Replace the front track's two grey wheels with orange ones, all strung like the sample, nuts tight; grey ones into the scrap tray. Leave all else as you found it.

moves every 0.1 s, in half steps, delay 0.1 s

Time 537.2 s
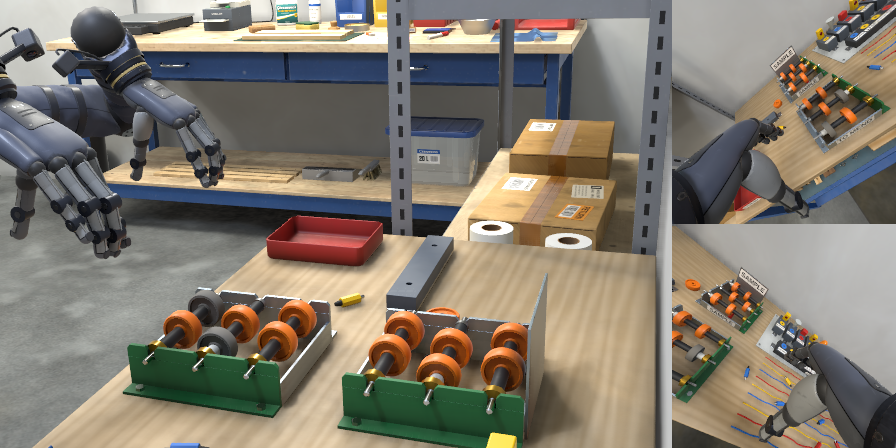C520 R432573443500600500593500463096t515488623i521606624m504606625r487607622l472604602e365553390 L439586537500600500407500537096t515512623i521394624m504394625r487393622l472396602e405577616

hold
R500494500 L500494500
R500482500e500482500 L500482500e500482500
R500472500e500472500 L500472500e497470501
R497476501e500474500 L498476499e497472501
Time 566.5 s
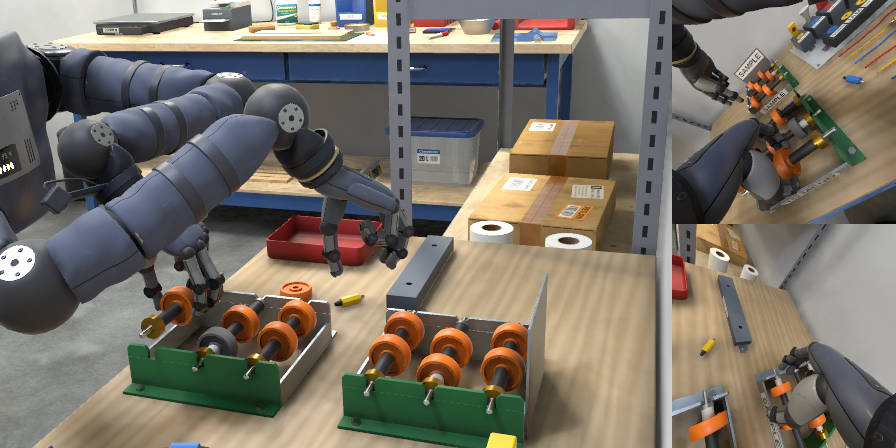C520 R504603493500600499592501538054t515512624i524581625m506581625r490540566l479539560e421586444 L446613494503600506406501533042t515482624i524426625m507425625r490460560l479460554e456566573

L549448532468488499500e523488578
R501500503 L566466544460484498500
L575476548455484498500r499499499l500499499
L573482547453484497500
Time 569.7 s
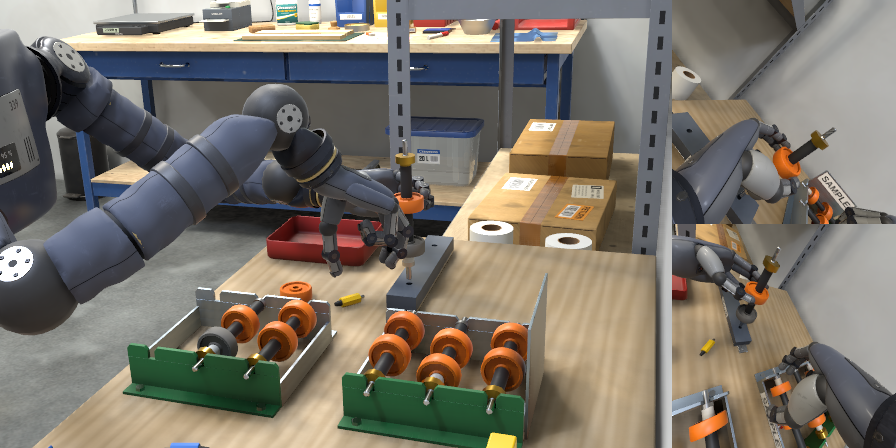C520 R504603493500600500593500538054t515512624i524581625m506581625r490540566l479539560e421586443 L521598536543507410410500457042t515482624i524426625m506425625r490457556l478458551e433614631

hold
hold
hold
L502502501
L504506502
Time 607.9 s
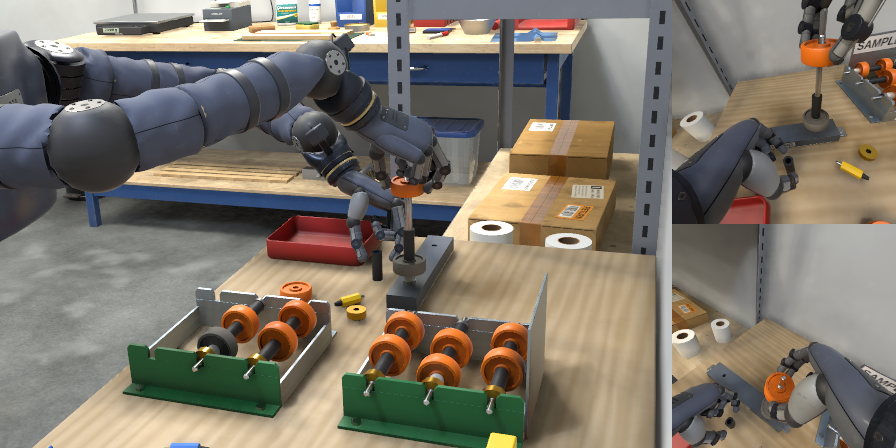C520 R522587533505591540599500487041t515517624i524573625m506574625r490540560l479540555e436554462 L511625555495589454401500511019t515476624i515430625m506457574r490460566l479461560e445578648

R498444499
R498454499 L500496500
R488470497500498500500r499501498l500501499 L498474499
R471490492500496500500 L502448496
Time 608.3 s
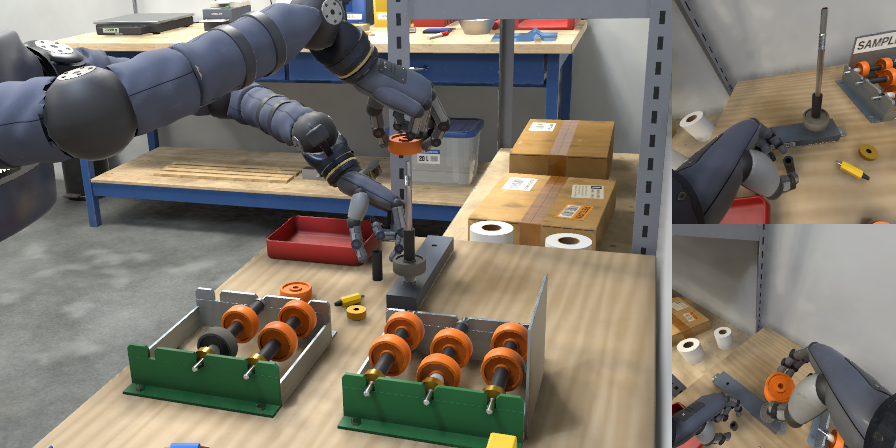C520 R521574533505591540599500487041t515517624i524573626m506573625r491540558l479540553e436547463 L511625555495589454401500511019t515476624i515430625m506457574r490460566l479461560e445578648

R444528482500494500500 L514436482500492500500
R420564478500492500500r500502499l500501499 L529436463500486500500
R401568487502490501500e462530422 L542450438502480501500e542480433
R390554502502488501500e463520436 L545468422502478501500e547484413
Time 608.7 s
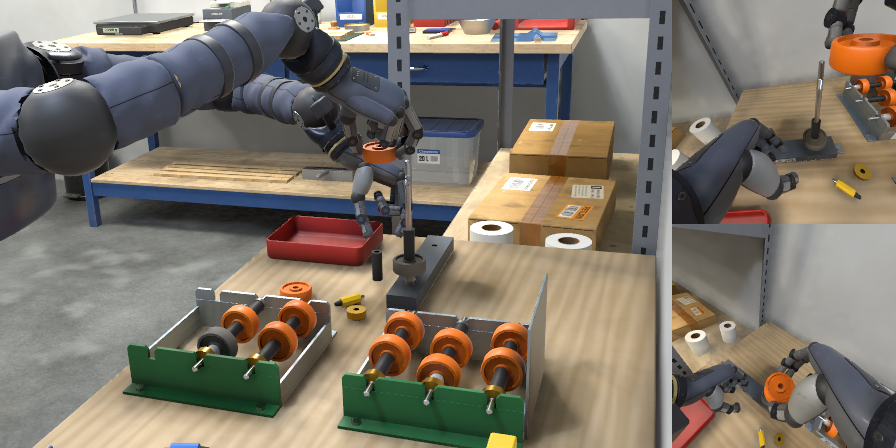C520 R510579531503592540600500492041t515517624i524573626m506573625r490542556l478541551e431551452 L514613551497589454400500506019t515476624i515430625m506457574r490460566l479461560e448574644

R385542519500488500500e469516451 L529488428500486500500e536492424
R384540530500488500500e476516465 L511502446
R394552539499488502500 L503504473
R407570542499488502500
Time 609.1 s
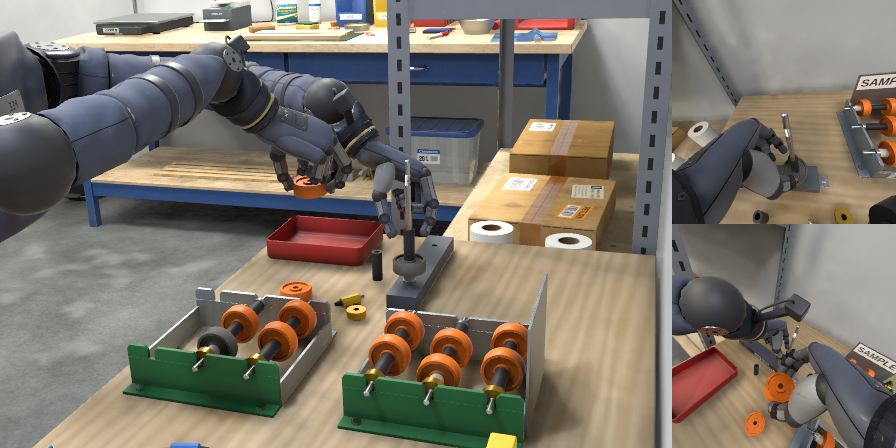C520 R485590533501591541600499500041t515517624i524573626m506573625r490543556l478542551e424555441 L521609536502589454400499495019t515476624i515430625m506457574r490460566l479461560e456572628

R426586544499490502500
R441598544499490502500
R452600540502490501500e507560518 L498500499500498500500
R461596533502492501500e505556519
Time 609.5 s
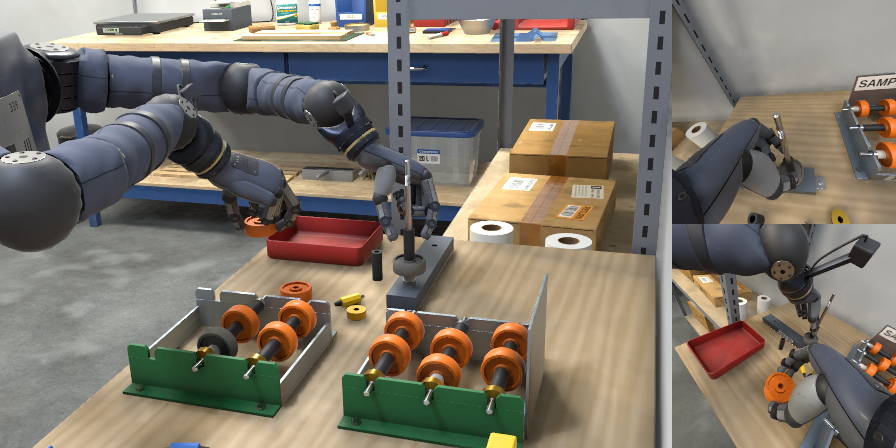C520 R467608542497592540600500508041t515517624i524573626m506573625r490543556l478542551e425565442 L522609535502589454400500495019t515476624i515430625m506457574r490460566l479461560e456572627

R479584519
R492570508500498500500
R497548501
R498528499
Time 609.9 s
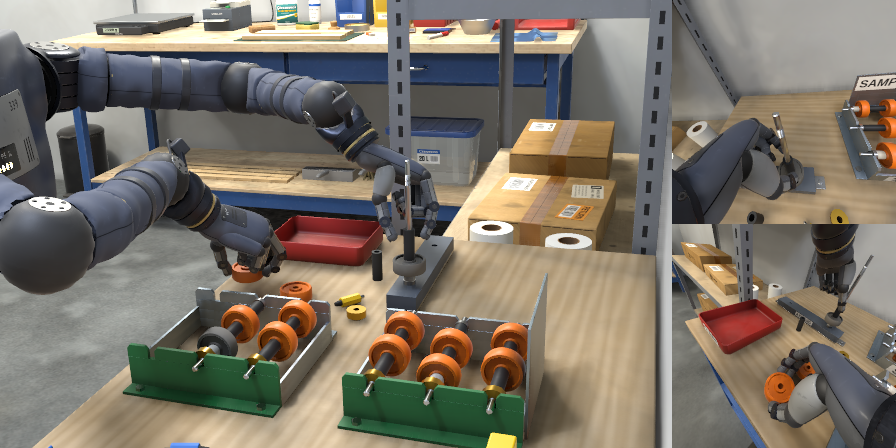C520 R462627547495591541599500512041t515517624i524573626m506573625r490543556l478542551e425577445 L521609535502589454400500494019t515476624i515430625m506457574r490460566l479461560e456572627

R501512498t502512499m499493498
hold
R500500500
hold
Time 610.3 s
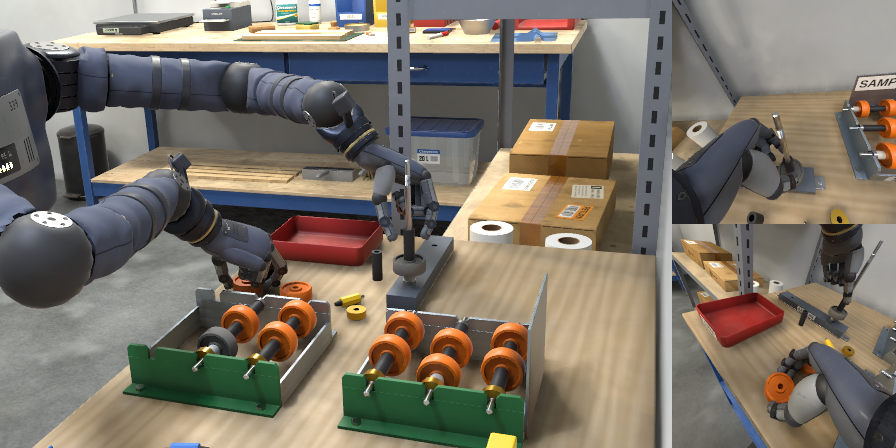C520 R462631547495591541599500512041t516517625i524573626m506573625r490543556l478542551e424580445 L521609535502589454400500494019t515476624i515430625m506457574r490460566l479461560e456572627

hold
R500500500t500509499i500495499m500496499 L500500500501502498500t500496500i500503500
R500502500t500503500i500498500m500499500 L500502500t500495500i500504500
Rt500499500i500501500m500501500 Lt500495500
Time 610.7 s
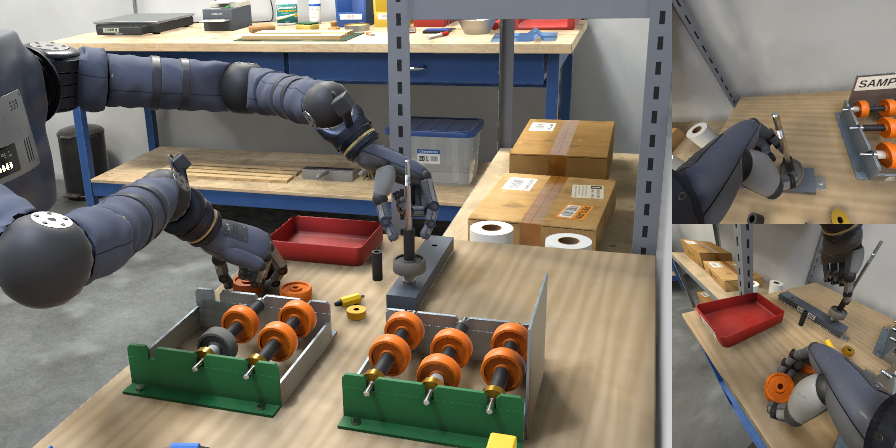C520 R462631547495591541599500512042t516516625i524573625m505573625r490543556l478542551e424580445 L522609535503589455400500495016t515474624i515431625m506457574r490460566l479461560e456572627

R500498500t500498500i500503500m500502500 Lt500496500i500504500
R500480500t500497500i500504500m500504500 Lt500496500i500504500
R503460499t500496500i500504500m500505500 Lt500496500i500504500
R514454489500504500500t500490500i500512500m500513500r500498504l500498504e505462493 Lt499496500i500504500
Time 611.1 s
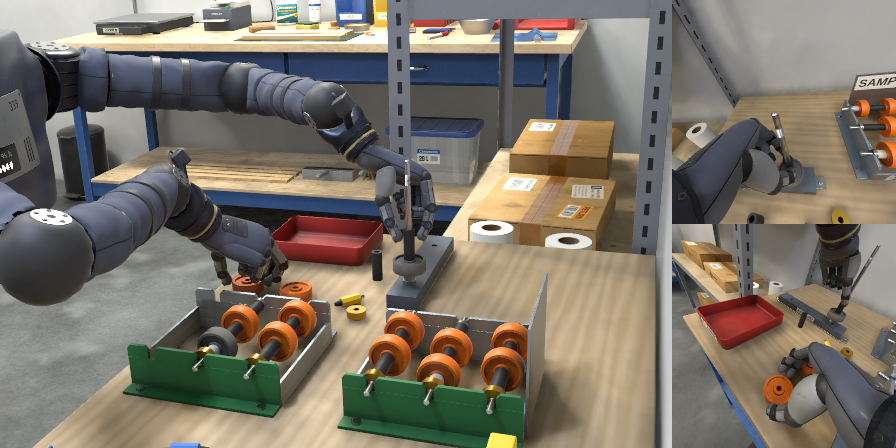C520 R462628547495591541599500512048t516513625i524577626m505576625r490543556l478542551e424579445 L522610535503589455400500495008t516469624i516436625m506457574r490460566l479461560e456572627

R530460476500506500500t499489500i500514500m500515501r500499504l500499503 Lt499496500i500504500
R554478456500510500500t499493499m501511500r500500505l501498505 Lt499496500i500504500
R571496442500514500500r500499505l500500503 L500496500t500499500i500501500
R565504446500514500500r500499505l500500503 L500474500t501495498i501505498m500500499r500500499l500500499
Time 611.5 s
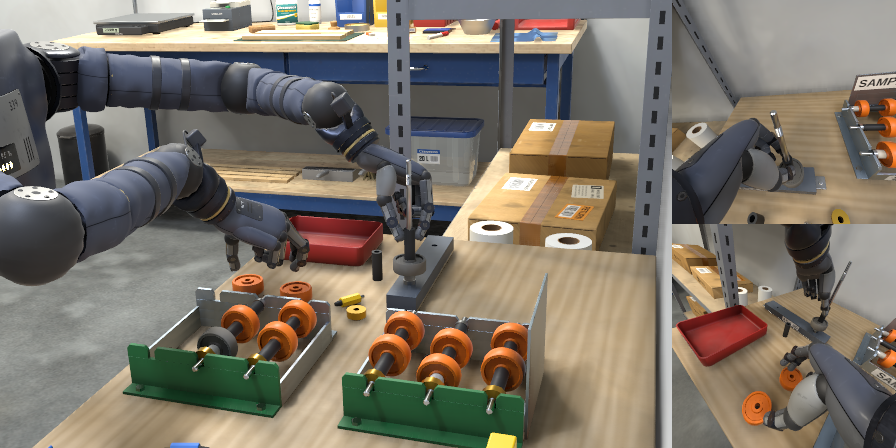C520 R471621540498591541600500506073t515503624i524591626m506591625r490542561l478540556e424573442 L521609535503589454400500495004t515466625i515439626m506457574r490460566l479461560e456572627

R547502462500510500500r500499503l500500502 L500448500t501490497i501509497m500500497r500500497l501500497
R523500482500506500500r500500502 L500420500t501488496i501511496
Rl501500501 L500400500m500500497r500500497l501499497
Rr500500501l501500501 L498392499m500500497r500500497
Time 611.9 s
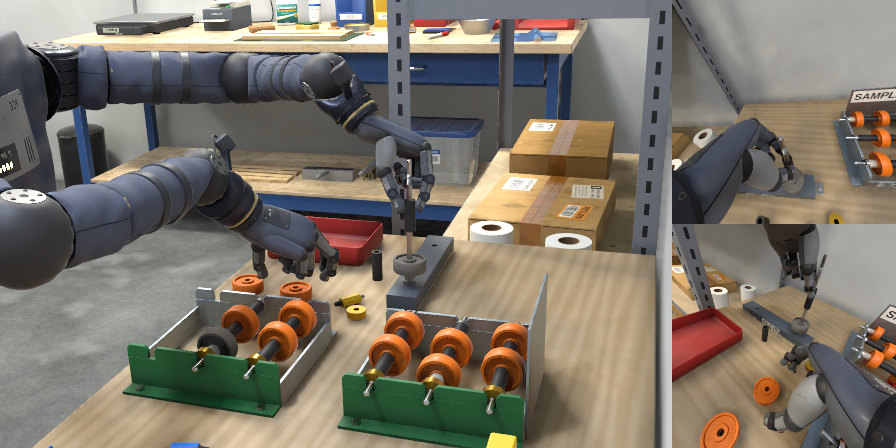C520 R480622533500591541600500499074t515503624i524591626m506591625r490540565l478540558e422572439 L522596535503589454400501495002t515465624i516440625m506456571r490460563l479461557e457567627

Re500500500 L498394499i502510497m500500497r500500497l500500498e505444489
Rl500499501 L500412500m500500497r500500497l500500498e501450492
Re502494501 L500430500e502462490
L500446500i501511497m500500497r500499498l500499498
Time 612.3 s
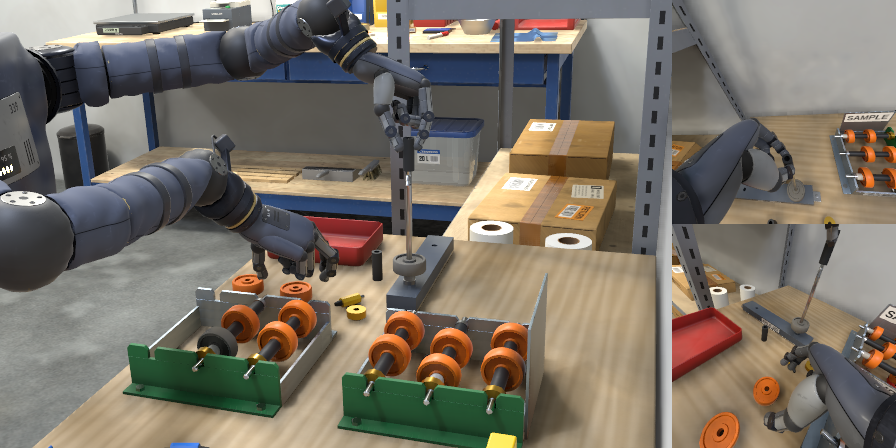C520 R479622533500591541600500499074t515503624i524591626m506591625r490540566l479539559e422573439 L521575535503589455400500495002t515464624i516440625m507456568r490460559l479460554e458556625

L499454502
L497480512500498500500m500500497r500499498l500499498
L497504523500496500500
L495552541500494500500
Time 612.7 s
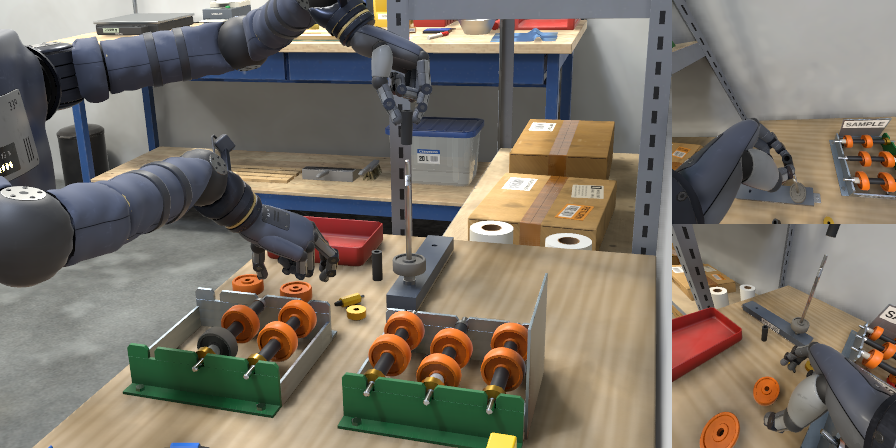C520 R479622533500591541600500499074t515503624i524591626m506591625r490540566l478539560e422572439 L521567537503589455400501494002t515464624i515440625m507456564r490459557l478459552e458552624

L490592557500490500500m500499499r499499499l500499499
L488608562500490500500e473552567
L489608561499490502500e471546561
L489608561500490500500r500498500e470546554
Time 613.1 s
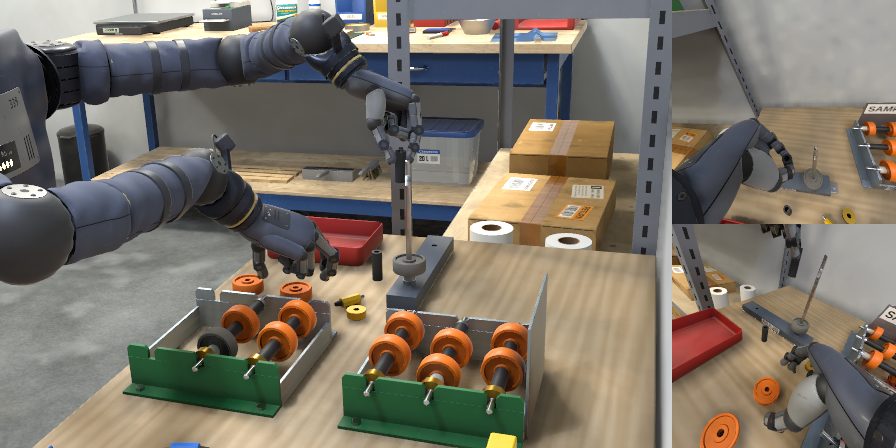C520 R480622533500591541600500499074t515503624i524591626m506591625r490540566l478539560e422571439 L519587549506589455401500487002t515464624i515440625m507455563r490458556l478458551e454561635

L490608559500490500500e467548551
L490604552500492500500e469542541
L490600544500492500500e474538530
L495584526
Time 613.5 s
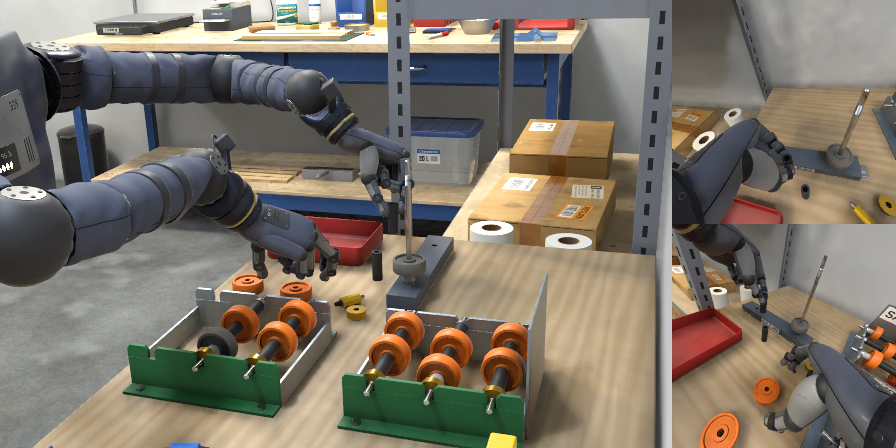C520 R480622533500591541600500499074t515503624i524591626m506591625r490540566l478539560e422572439 L517611561509589455402500480002t515464624i515440625m507455563r490457556l478458551e447571647

L498570510
L499548502
L499528497
L500512500
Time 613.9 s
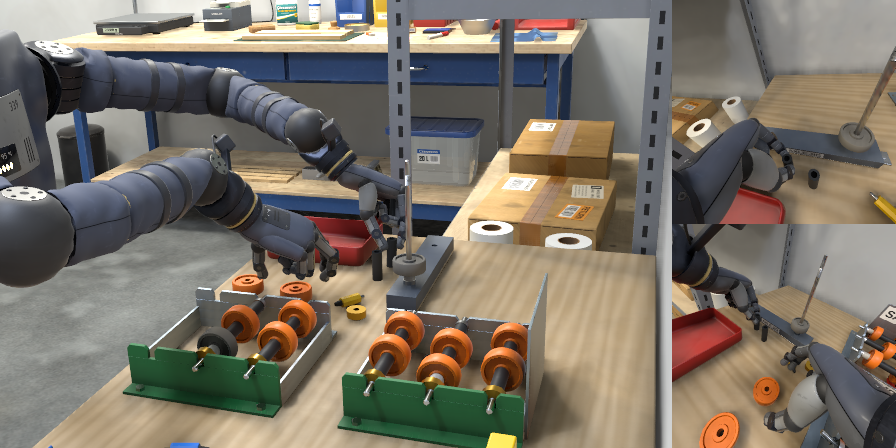C520 R480622533500591541600500499074t515503624i524591626m506591625r490540566l478539560e422572439 L516624563510589455402500479002t515464624i515440625m507455563r490457556l478458551e444577649

hold
hold
hold
L501500498t501495498i501506498
Lt501500500i500501500
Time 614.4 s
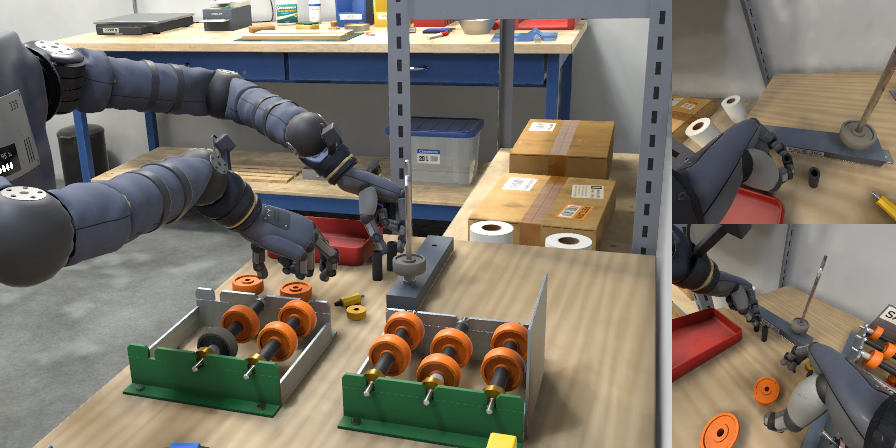C520 R480622533500591541600500499074t515503624i524591626m506591625r490540566l478539560e422572439 L516625563510589455402500479002t515464624i515440625m507455563r490457556l478458551e444578648

Lt500501500i500498500
L500496500t500502500i500497500
L500476500t500503500i500496500
L501452498t500508500i500493500m500500502r500501502l500501501
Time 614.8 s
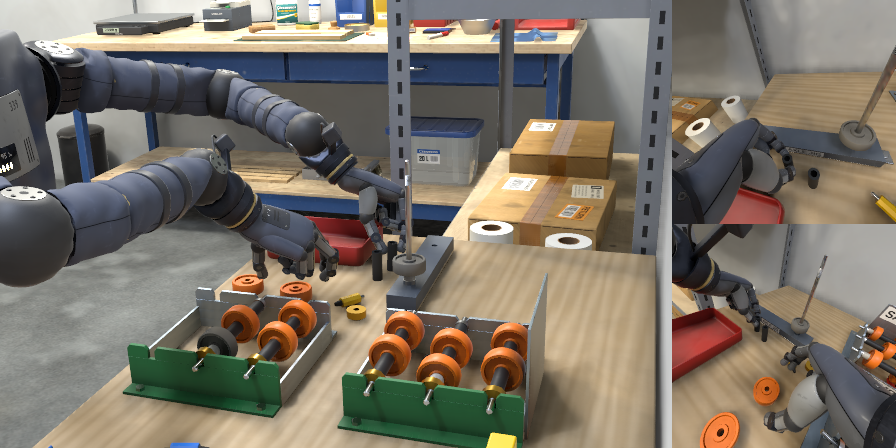C520 R480622533500591541600500499074t515503624i524591626m506591625r490540566l478539560e422572439 L517625563510589455402500479006t515467624i516437625m507455563r490457556l478458551e444578648

L502450490502504501500t500516500i500486500m500500504r500502506l501503503
L505460478502508501500t500522500i500480500m500500506r500501504l500501504
L509484465500510500500m499500506r500503504l500501503e519486476
L512502457500512500500m499500505r500502504l501501505
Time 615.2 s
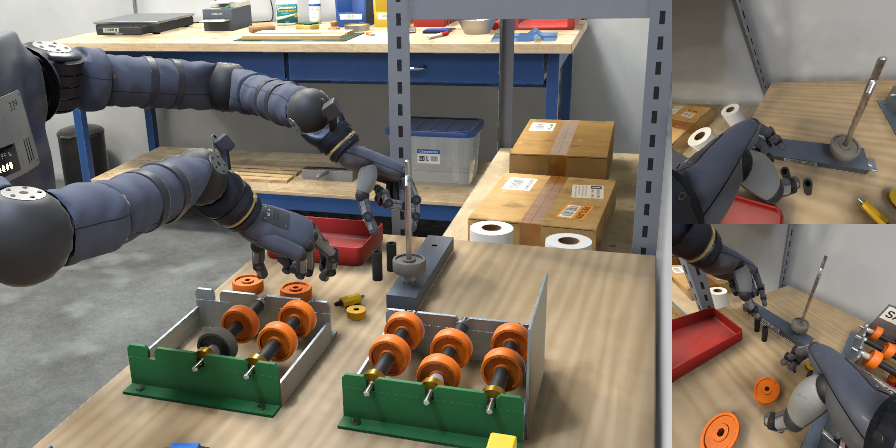C520 R479622533500591541600500499074t515503624i524591626m506591625r490540566l478539560e422572439 L517615560508589456402500483034t515486625i515419626m507455568r490458561l478460554e446575647

L513510455500514500500m500501504r500501504
L513510455500512500500m500501503r500500502l501500503
L509512454500510500500t500501500r500499502
L507510453500508500500l500500501
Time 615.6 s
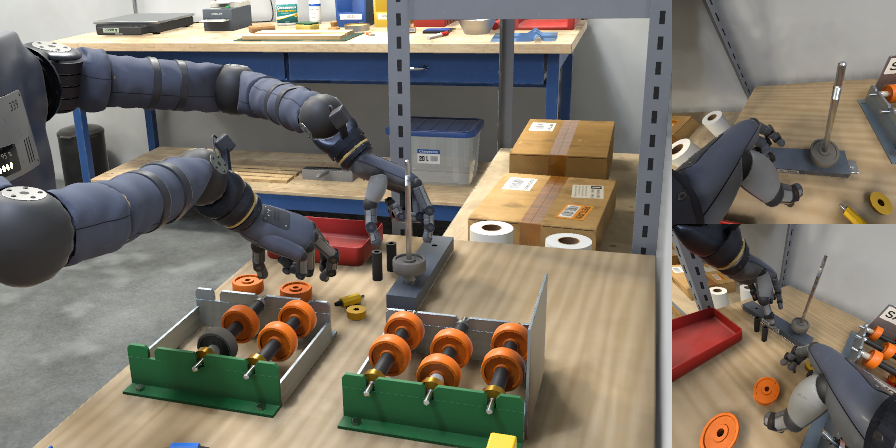C520 R480622533500591541600500499074t515503624i524591626m506591625r490540566l478539560e422572439 L520617550504589455400500492042t515492624i515414626m506456574r490460565l479461559e450574640

L505508454r500500501
L503508453498502499500
L502508455
L501504459
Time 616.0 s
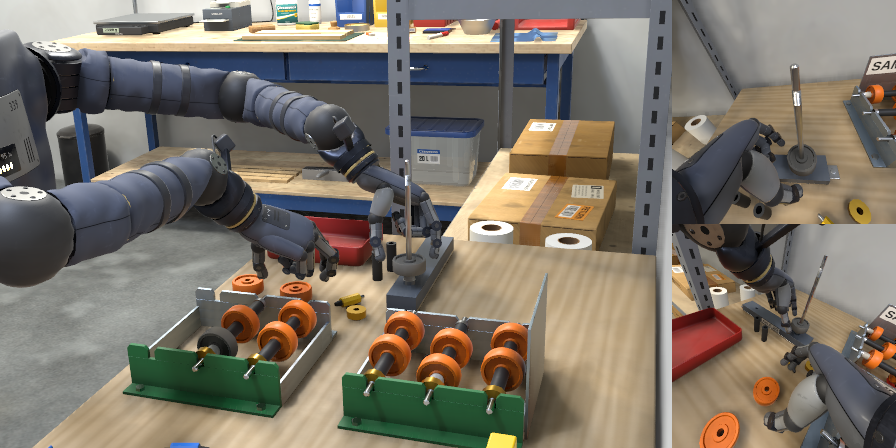C520 R480622533500591541600500499074t515503624i524591626m506591625r490540566l478539560e422572439 L521619539502589454400500496043t515493624i515414626m506456574r490460566l479461559e454577631

L500502476
hold
hold
hold
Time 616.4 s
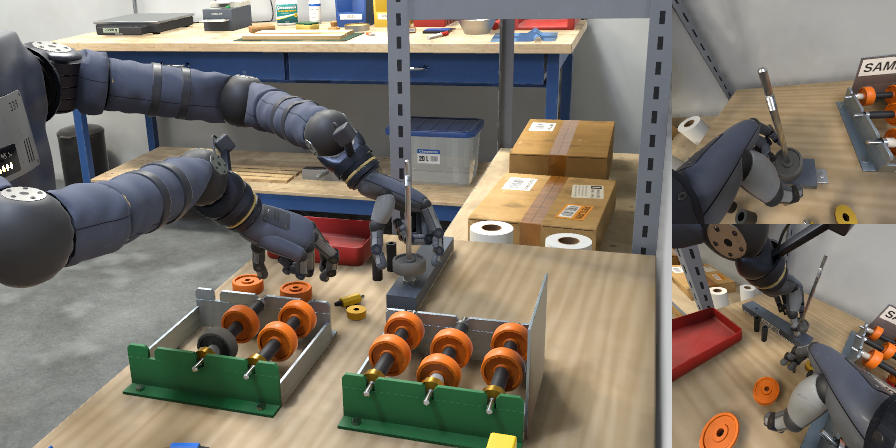C520 R480622533500591541600500499074t515503624i524591626m506591625r490540566l478539560e422572439 L521620535502589454400500495043t515493624i515414626m506456574r490460566l479461559e455578627

L500500500
hold
L501500498
hold
L500500500
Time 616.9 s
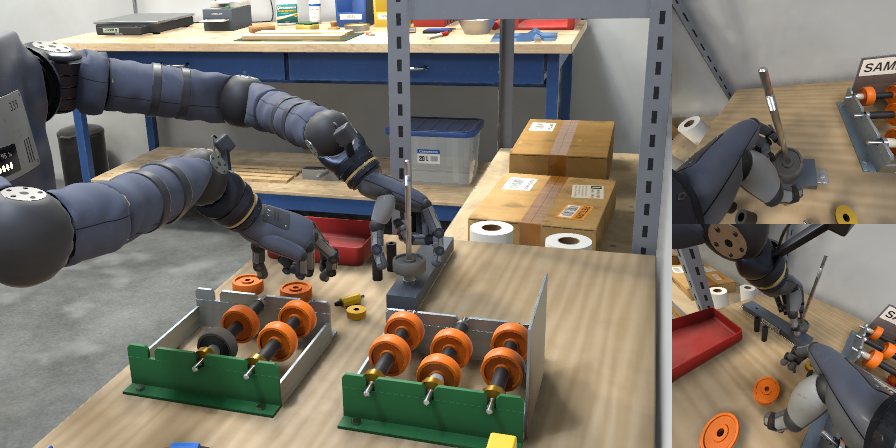C520 R480622533500591541600500499074t515503624i524591626m506591625r490540566l478539560e422572439 L522620535502589454400500495043t515493624i515414626m506456574r490460566l479461559e455578627

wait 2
R500520515t500507500i500496500m500495500 Lt500495500i500504500
R500540530 L497498501503498499500
R499544528500498500500t500506500i500496500m500495500 Lt500495500i500504500
R500536515t500506500i500496500m500495500 Lt500496500i500505500
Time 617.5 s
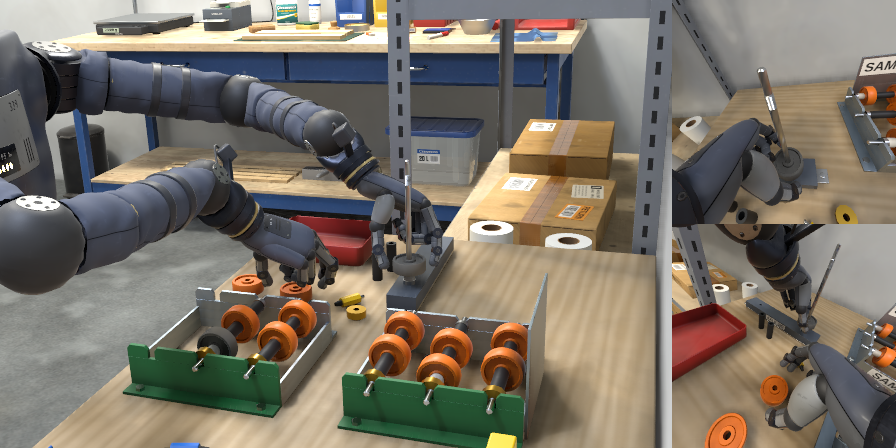C520 R480627537500591541600500500064t515508624i524588626m506587625r490540566l478539560e424575442 L521620535503589455400501495037t515488624i515418626m506456574r490460566l479461559e455578626

R498522505t500505500i500496500m500495500 Li500505500
Rt500504500i500496500m500495500 L499500497t500497500i499505500
Rt500504500i500496500m500495500 Lt500496500i499505500
Rt500504500i500495500m500495500 Lt500496500i500505500
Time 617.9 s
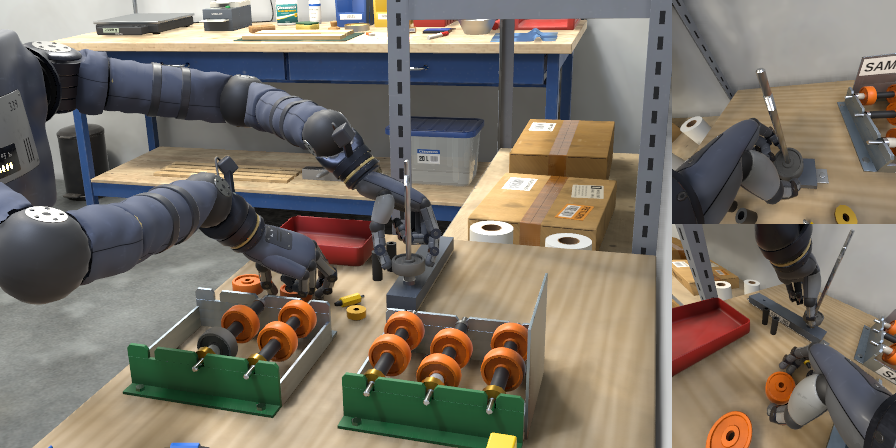C520 R479631538500591541600500500053t515514624i524583626m507582625r490540566l478539560e424578444 L521620535503589455400501495030t515485624i515423626m506456574r490460566l479461559e456577626

R500502500t500504500i500495500m500495500 Lt500499500i500502500
Rt500503500i500495500m500495500 L500496500t501496500i501506499m500500499r500500499l500500499
Rt500503500i500494500m499495500 L500474500t501491499i501510498m500500497r500500497l500500498e503480503
Rt500499500i500494500m499495500 L500446500499500502500t501488498i501512498l501500497
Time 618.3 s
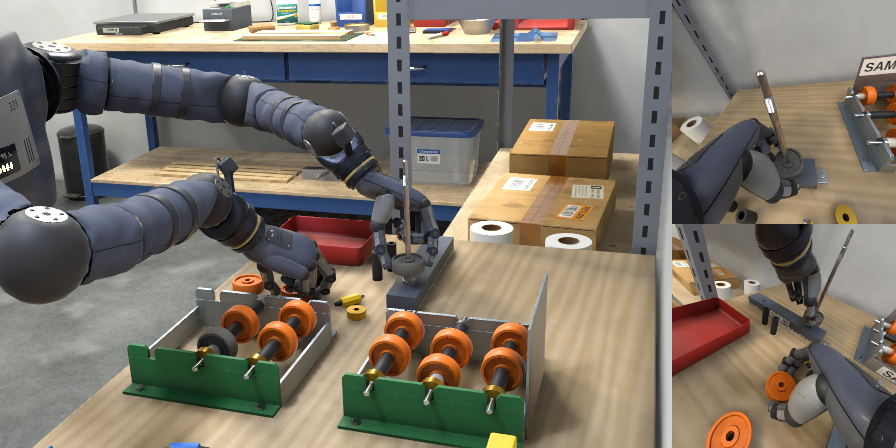C520 R480631538500591541600500500044t515518624i524577626m507578625r490540566l478539560e424578444 L521619535503589455400500495028t515484625i515425625m506457573r490460566l479461559e456577626

Ri500499500m499495500 L500418500m500500497r500500497
Rt500504500i500499500m500499500 L500400500t500487498i501512498m500500497r500500497l501499497
Rt501510499i499497499m500499499r500500498l500501498 L500390500t500488498m500500497r500500497e508444497
Rt501514498i499494499m500497499r500500497l501500497 L498392499m500500497r500500497l500500498e507442494
